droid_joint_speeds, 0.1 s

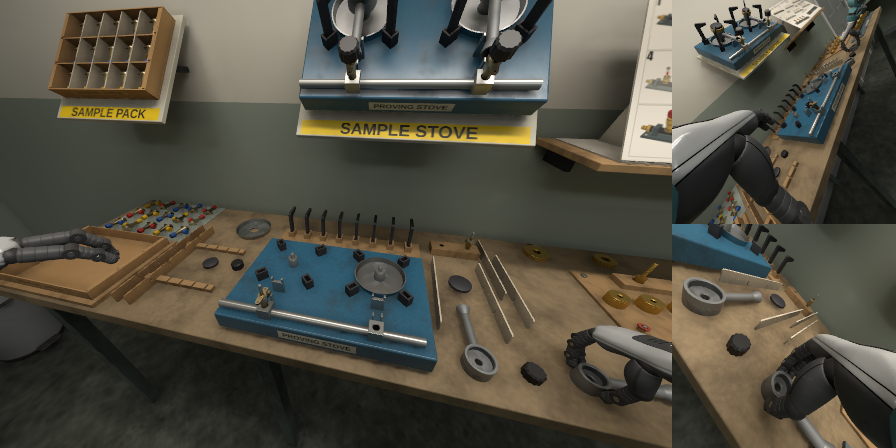R joints 112 112 -106 135 66 -52 26, 390 -425 21, 0 0 -100, 100 5 0, 35, tips 15 20 125, 21 71 126, 5 69 125. L joints 123 105 -87 117 124 -67 -35, 410 384 186, 18 -19 -96, -65 72 -26, 96, tips 16 36 106, 21 -130 107, 4 -130 108. Torso joints 184. Base. Head 0 33. Camera 213 0 437, 84 0 -54, 0 -100 0

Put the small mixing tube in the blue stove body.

[0.00, 0.00, 0.00, 0.00, 0.00, 0.00, 0.00, 0.80, 0.004, 0.069, -0.015, 0.000, -0.037, -0.010, 0.004, -0.021, -0.004, 0.00, 0.00, 0.00, 0.00, 0.00, 0.00, 0.00, 0.00, 0.000, 0.000, 0.000, 0.000, 0.000, 0.000, 0.000, 0.000, 0.000, 0.000, 0.000, 0.000, 0.00, 0.00, 0.00]
